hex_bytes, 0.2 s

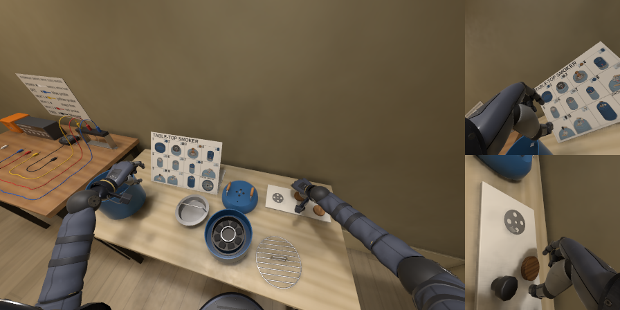R 363 712 472, 40 89 23, -50 0 87, 48, tips 15 4 124, 15 89 125, 6 44 75, -10 40 66, -21 39 59. L -387 501 429, 6 82 57, -8 58 -81, 25, tips 15 -19 124, 15 -74 125, 6 -43 74, -10 -40 66, -21 -39 59. Base. Head 6 43. Camera 761, 0 68 74, 100 0 0

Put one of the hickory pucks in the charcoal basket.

8687FF8C5800800800812800800800800800800800800800800800800800800800800800800800800800BDB800800800800800800800800800800800800800800800800800800800800
